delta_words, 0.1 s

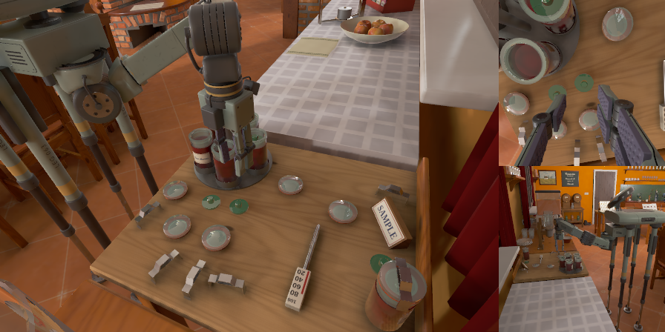R -57 363 442, 0 100 0, 79 0 -61, 40. Base. Camera 504, -5 66 75, 100 7 0

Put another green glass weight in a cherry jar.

R left 2 down 48 near 11 tipaway 0 B500500500
